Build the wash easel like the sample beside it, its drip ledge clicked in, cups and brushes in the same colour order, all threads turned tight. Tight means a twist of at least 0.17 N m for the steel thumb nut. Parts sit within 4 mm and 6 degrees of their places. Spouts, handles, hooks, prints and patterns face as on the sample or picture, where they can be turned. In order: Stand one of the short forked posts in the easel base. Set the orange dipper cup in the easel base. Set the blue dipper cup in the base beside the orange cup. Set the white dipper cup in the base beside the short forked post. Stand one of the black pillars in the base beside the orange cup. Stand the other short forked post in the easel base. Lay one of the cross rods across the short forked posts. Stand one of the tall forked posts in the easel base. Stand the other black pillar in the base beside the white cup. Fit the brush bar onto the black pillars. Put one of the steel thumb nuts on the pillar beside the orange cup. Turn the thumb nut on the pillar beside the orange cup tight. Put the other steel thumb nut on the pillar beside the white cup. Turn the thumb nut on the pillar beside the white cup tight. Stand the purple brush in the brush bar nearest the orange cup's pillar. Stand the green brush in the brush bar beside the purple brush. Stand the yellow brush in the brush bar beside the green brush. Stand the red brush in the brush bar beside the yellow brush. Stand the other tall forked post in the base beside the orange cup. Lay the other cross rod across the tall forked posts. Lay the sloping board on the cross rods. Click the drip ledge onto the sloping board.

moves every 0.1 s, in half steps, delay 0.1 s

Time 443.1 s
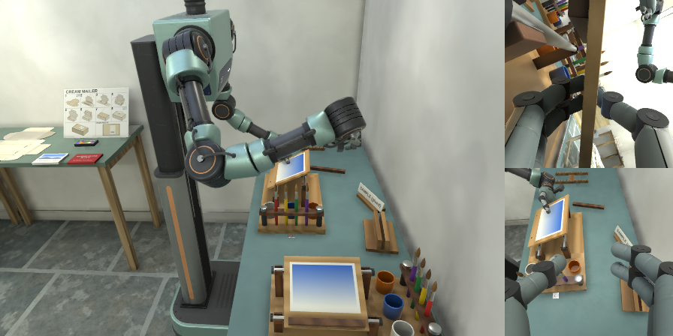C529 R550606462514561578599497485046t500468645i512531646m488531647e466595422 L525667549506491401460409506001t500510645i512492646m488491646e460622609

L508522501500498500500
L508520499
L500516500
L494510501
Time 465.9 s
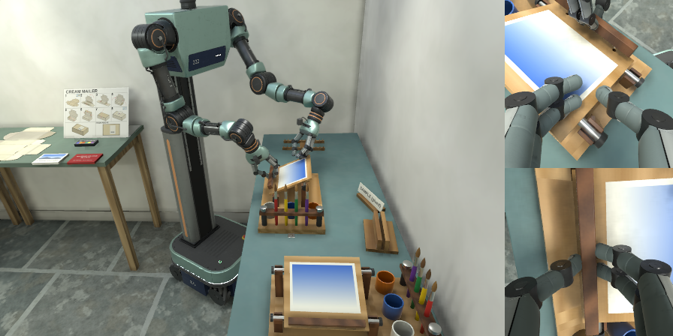C529 R506672539544588517590458489009t500487644i512513646m488512646e416621577 L535660558451579463446505584014t500516646i512485647m488485647e504605633

hold
R500498503t500529483i500475487
hold
hold
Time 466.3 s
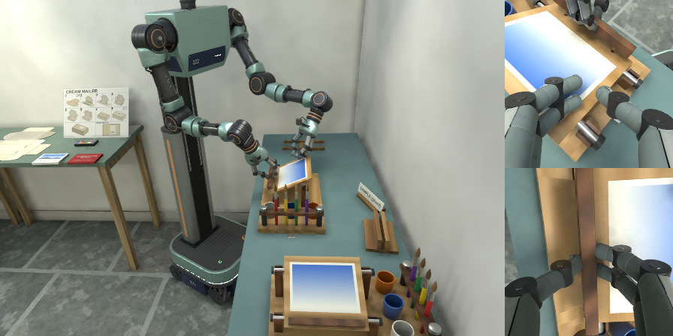C529 R505672539544588517590457489009t500487644i512513646m488512646e415622577 L534660558451579463446505584014t500516646i512485647m488485647e504605633

R500500503
R501504502
R501506502
R503506500
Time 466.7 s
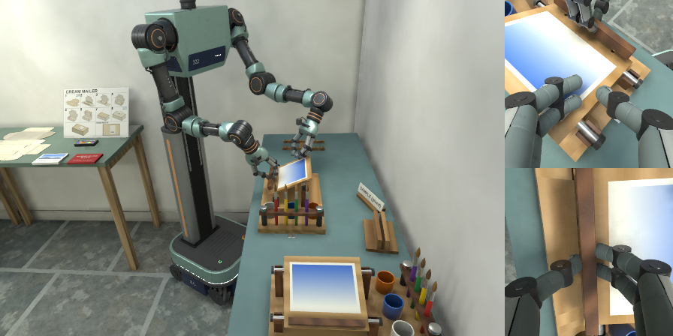C529 R506673540544588517590457489009t500487645i512513646m488512646e415622577 L534660558451579463446505584014t500516646i512485647m488485647e504605633

R503506500
hold
hold
R498500501
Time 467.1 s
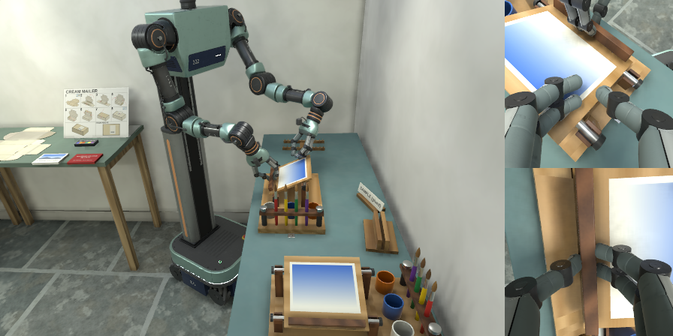C529 R506674539544588517590457489009t500486645i512512646m488512646e416621577 L534660558451579463446505584014t500516646i512485647m488485647e504605633

hold
hold
R501504502
R504508502
R504508502
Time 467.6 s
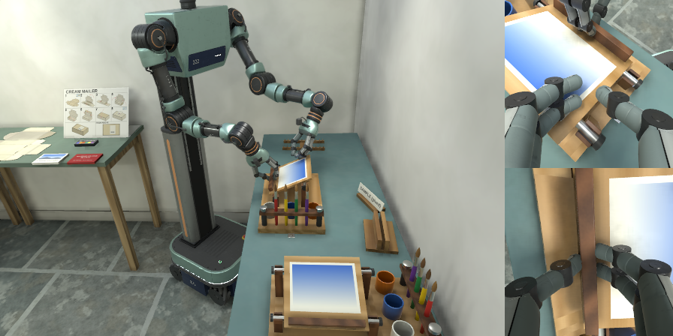C529 R506675539545588517590457489009t500486645i512512646m488512646e416621576 L534660558451579463446505584014t500516646i512485647m488485647e504605633

hold
R501508502
hold
hold
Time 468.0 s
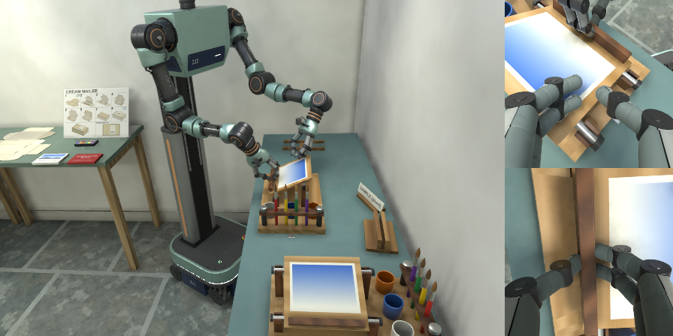C529 R507675539545588516589456489009t500486645i512512646m488512646e416621576 L534660558451579463446505584014t500516646i512485647m488485647e504605633

R504512502
R504516502
R504516502
R504516502t500531482i500476488
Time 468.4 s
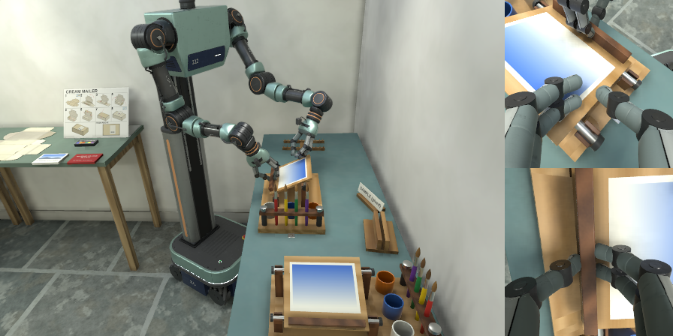C529 R507675539545588516589456489009t500486645i512512646m488511646e416621576 L534660558451579463446506584014t500516646i512485647m488485647e504605633

hold
hold
R504520502
R507522503501500502500
hold
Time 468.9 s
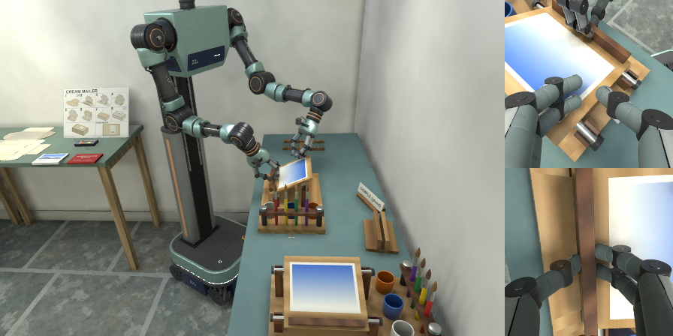C529 R507675539545588516589456489008t500486645i512512646m488511645e417621576 L534660558451579463446506584014t500516646i512485647m488485647e504605633

hold
hold
R502516503
R498510501
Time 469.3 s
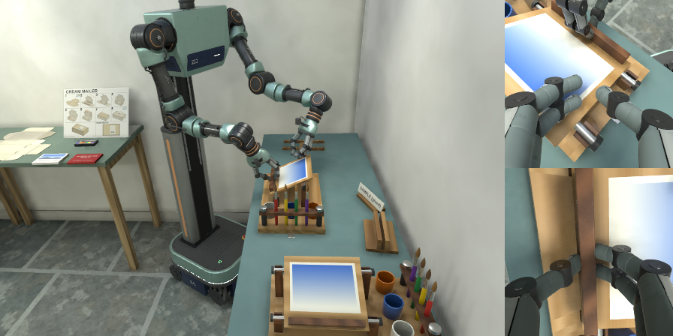C529 R507675539546587516589455490008t500486645i512512646m488511645e417621576 L534660559451579463446506584014t500516646i512485647m488485647e504605633

R497504502
R494498502
R494496502
hold
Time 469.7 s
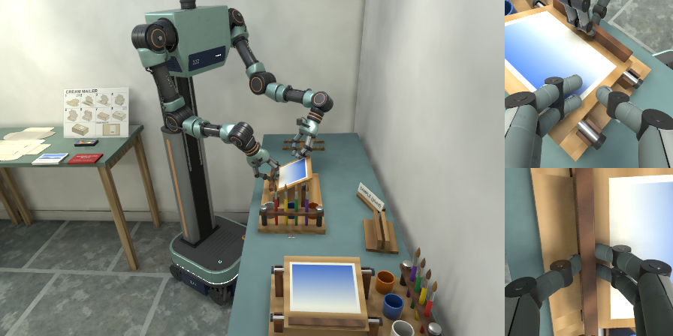C529 R507675539545588516589456489009t500486645i512512646m488512646e416622577 L535660558451579463446505584014t500516646i512485647m488485647e504605633

hold
hold
Rt500524488i500482492m500480491
Rt500508497i500493498m500493498
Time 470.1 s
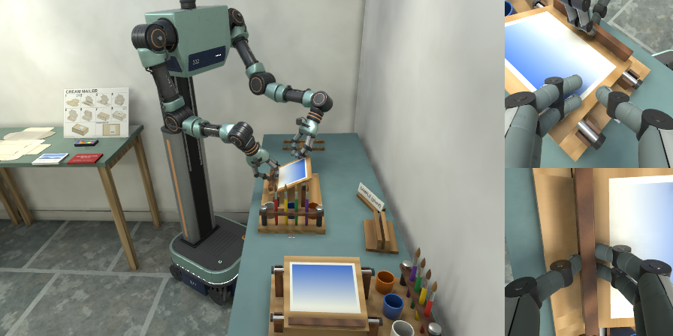C529 R506674539545588517589457489009t500486645i512512646m488512646e416622577 L534660558451579463446505584014t500516646i512485647m488485647e504605633

Rt500499500i500501500m500501500
Rt500498500i500502500m500502500
Rt500498499i500503499m500503499
Rt500498499
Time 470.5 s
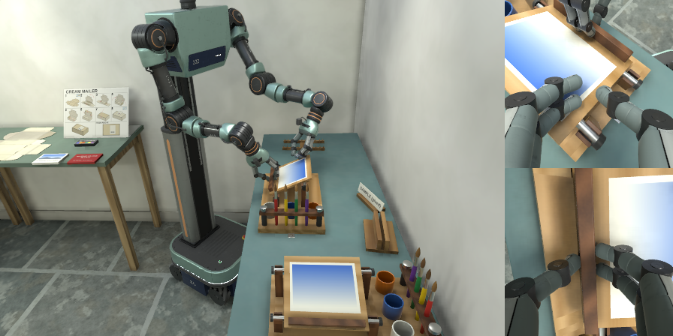C529 R506675539545588517589457489014t500483645i512515646m488514647e416621577 L534660558451579463446505584014t500516646i512485647m488485647e504605633

Ri500502500m500502500
hold
Rt500500501i500502501m500502501
R497496502t500499501m500502500
R496492501m500502500
Ri500501500
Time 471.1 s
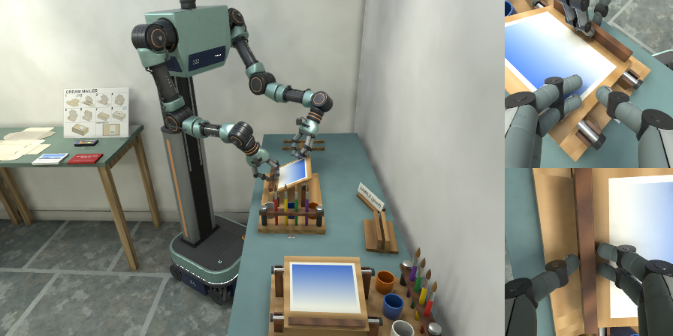C529 R506674539545588517589457489018t500482645i512517646m488517647e416621577 L534660558451579463446505584014t500516646i512485647m488485647e504605633

hold
hold
Rt500504500i500495500m500495500
hold
Rt500505500m500495500
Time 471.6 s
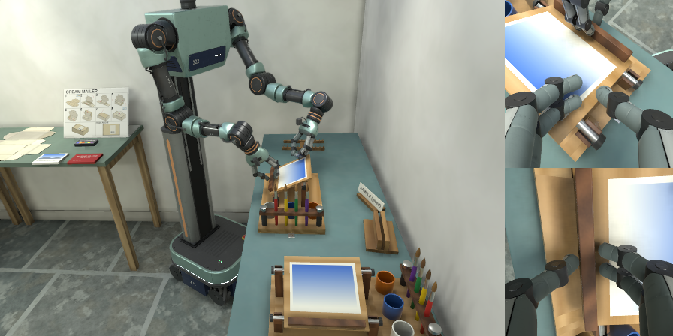C529 R506674539545588517589457489018t500482645i512517646m488517646e415622577 L534660558451579463446505584014t500516646i512485647m488485647e504605633

Rt500502500i500495500m500495500
Rt500505498i500496498m500496498
Rt500517492i500487494m500487494
Rt500529484i500479490m500479490
Rt500531481i500476488m500477488
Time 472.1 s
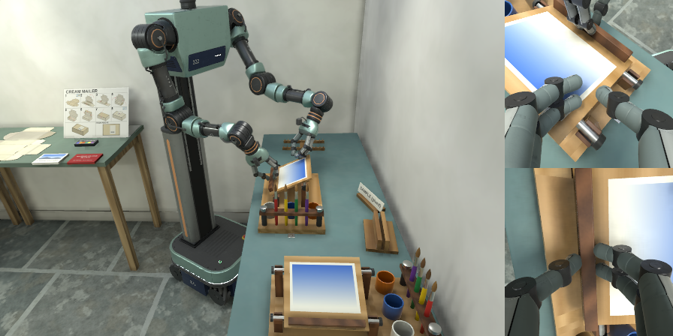C529 R506674539545588517589457489011t500485645i512513646m488513646e415622577 L534660558451579463446505584014t500516646i512485647m488485647e504605633

Rm500476488
hold
Rt500529483
hold
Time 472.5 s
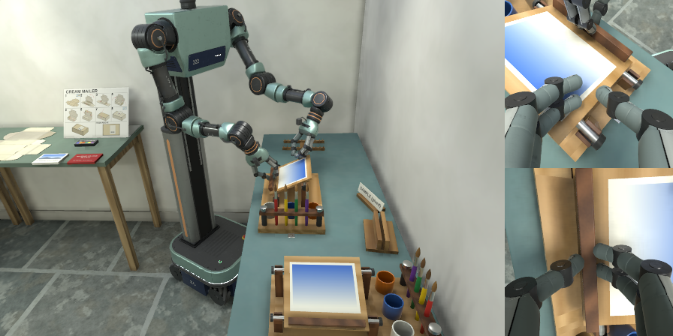C529 R506674539545588517589457489009t500487644i512513646m488513646e415622577 L534660558451579463446505584014t500516646i512485647m488485647e504605633

hold
R501504502
R504508502
R505512504
R507514503
R507514503
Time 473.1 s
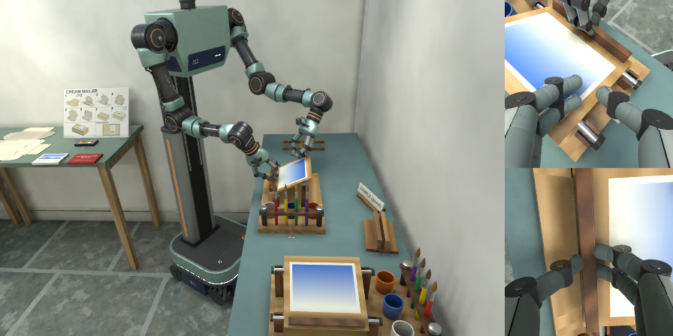C529 R506674539545588517589456489009t500487644i512513646m488513646e416621577 L534660558451579463446505584014t500516646i512485647m488485647e504605633

hold
hold
hold
R502506503
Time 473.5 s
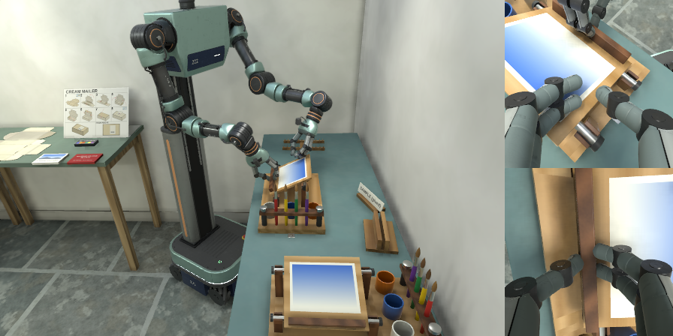C529 R506675539545588517589456489009t500487644i512512645m488512645e416621576 L534660558451579463446506584014t500516646i512485647m488485647e504605633

R500500503
R497496502
R494492502
R495490503
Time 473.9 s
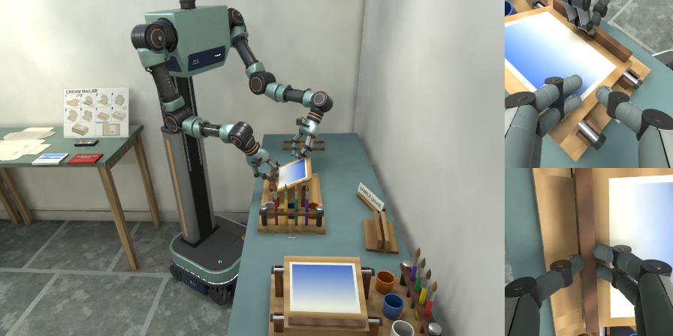C529 R506674539545588517589456489009t500487644i512512646m488512646e416622577 L534660558451579463446505584014t500516646i512485647m488485647e504605633

hold
R497496502
hold
hold
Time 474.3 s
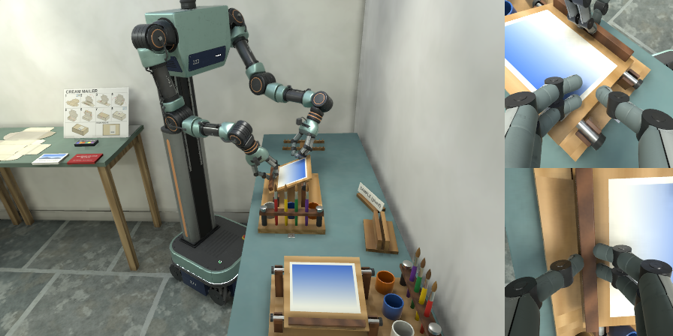C529 R506673540545588517589457489009t500487644i512513646m488512646e415622577 L534660558451579463446505584014t500516646i512485647m488485647e504605633

hold
R498500501
R501500502
hold
hold
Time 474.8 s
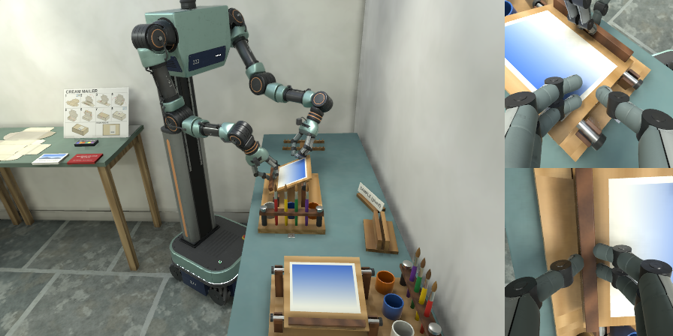C529 R506674539545588517589457489009t500487644i512513646m488512646e415622577 L534660558451579463446505584014t500516646i512485647m488485647e504605633

R498498501
hold
hold
Rt500517492i500486494m500486494
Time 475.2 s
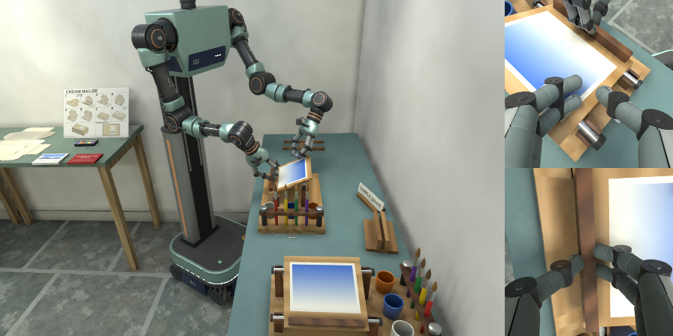C529 R506674540545588517589457489009t500487644i512513646m488512646e415621577 L534660558451579463446505584014t500516646i512485647m488485647e504605633

Rt500502500i500498500m500499500
Rt500499500i500501500m500501500
Rt500498500i500503500m500502500
Rt500497499i500503499m500503499
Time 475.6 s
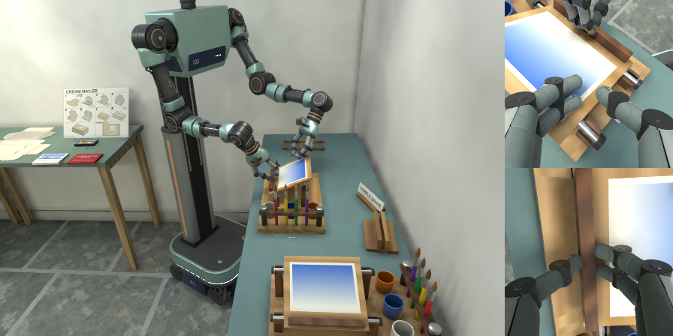C529 R506674539545588517589457489012t500484645i512514646m488514646e415622577 L534660558451579463446505584014t500516646i512485647m488485647e504605633

Rt500496500i500505500m500505500
Rt500495500i500505500m500505500
Rm500504501
hold
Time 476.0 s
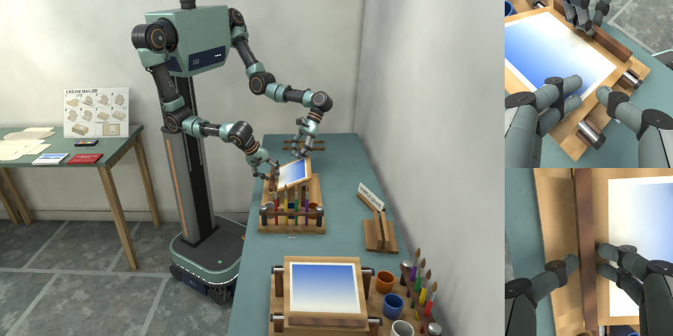C529 R506674540545588517589457489021t500480645i512518646m488518646e415621577 L534660558451579463446505584014t500516646i512485647m488485647e504605633

hold
R494490499m500501500 L497492502
R485472496i500501501 L497480502
R477458495 L494470502
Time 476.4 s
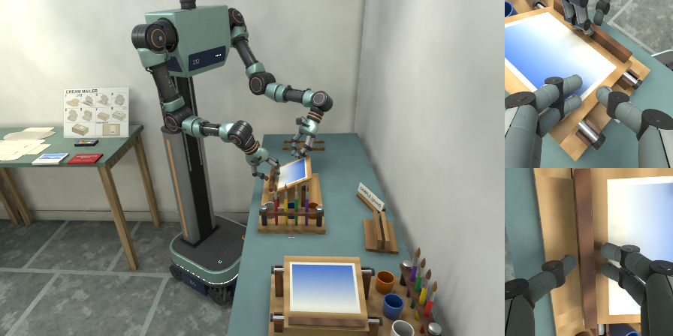C529 R506673539545588517589457489025t500478645i512520646m488521647e415622577 L534659558451579463446505584014t500516646i512485647m488485647e504605633

R475454493 L494468502
R479464495 L494474502500502500500
R489480498 L497484502
hold
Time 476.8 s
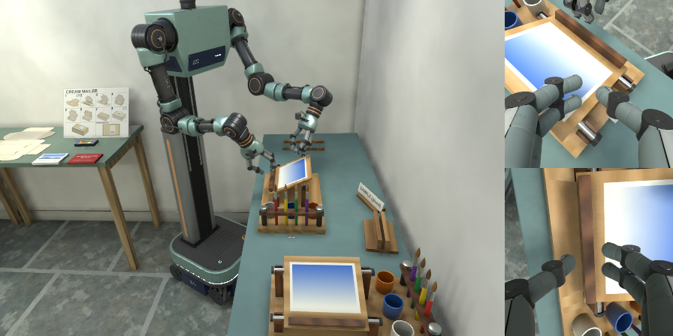C529 R501665538545588517589457489026t500478645i512521647m488521647e412622576 L533654558451579464446505584014t500516646i512485647m488485647e502606633

hold
hold
hold
R486472490t500496501i500503500m500504500 L510474515499496498500t500503500i500497500m500497500
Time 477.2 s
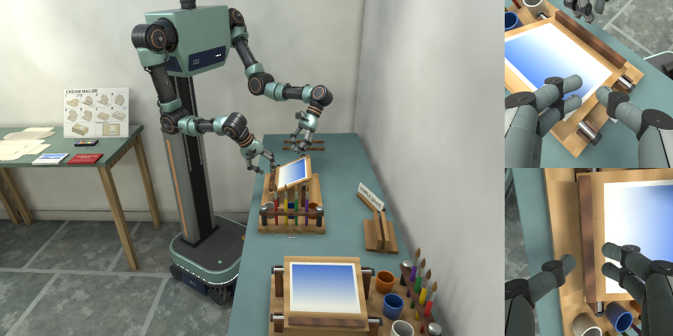C529 R501665538545588517589457489026t500478645i512521647m488521647e412622576 L533654558451579464447505584014t500516646i512485647m488485647e503606633

R473446480t500488501i500512500m500512500 L522450528495492496500t500511500i500489500m500489500
R464424469500502500500t500484500i500516500m500516500 L534428542493490493500t500519500i500481500m500481500
R460418467m500513500 L536422548491492494500t500519500i500480500m500480500
R462422471500498500500 L536426543491494494500
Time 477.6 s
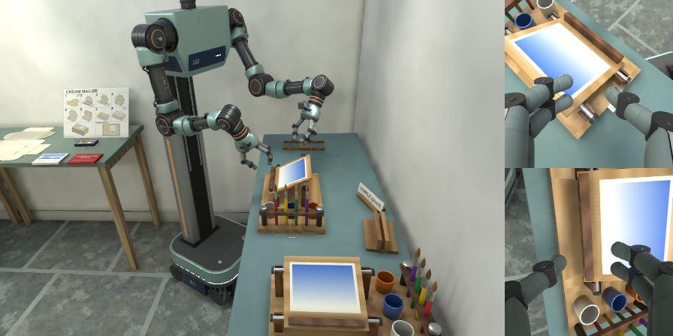C529 R496654533545588516589457488051t500465646i512533647m488533647e408622571 L539643564456579458442510581041t500530646i512472647m488472647e503608637

R471438476t500497500 L529442534492496496500
R482466485 L515466518495498496500
hold
R498498501 L500498503500500500500t500501500
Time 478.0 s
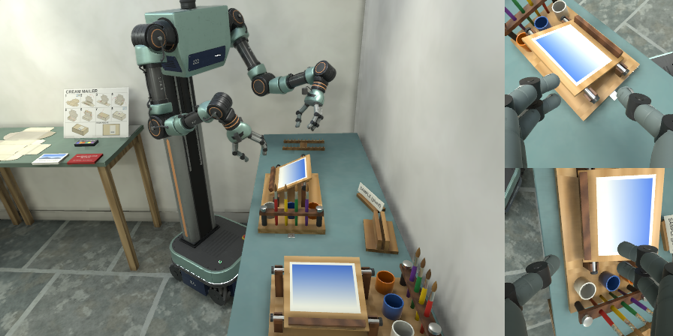C529 R491643529545588517589457489059t500461645i512537647m488538647e403621560 L544634570459579454441516579059t500538646i512462647m488462647e506609643

hold
L498498501
hold
hold
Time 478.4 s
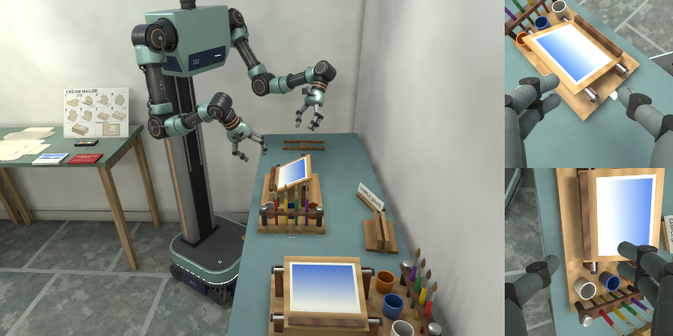C529 R491643529545588517590457489059t500461646i512537647m488538647e403621560 L544634570459579454441516579060t500539646i512462647m488462647e507609643

hold
hold
hold
hold
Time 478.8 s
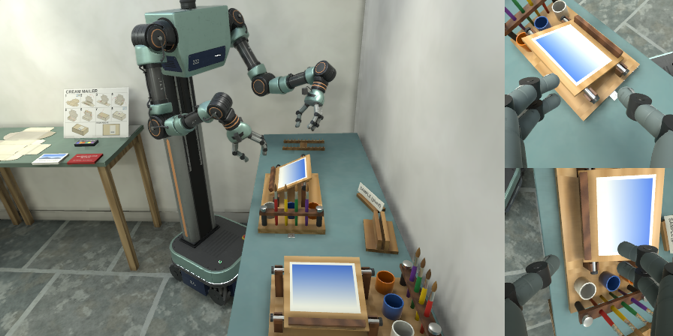C529 R491643529545588517590457489059t500461646i512537647m488538647e403621560 L544634570459579454441516579060t500539646i512462647m488462647e506609643

hold
hold
hold
hold
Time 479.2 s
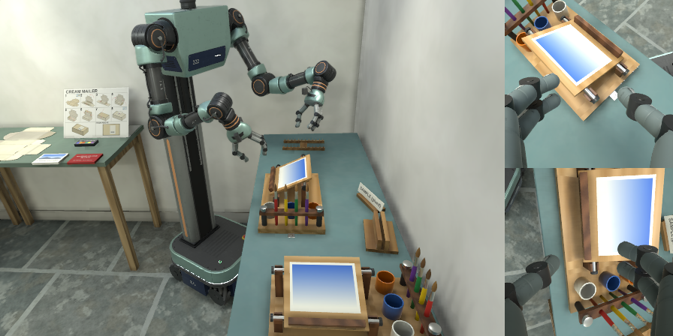C529 R491643529545588517590457489059t500461646i512537647m488538647e403621560 L544634570459579454441516579060t500539646i512462647m488462647e506609643

done
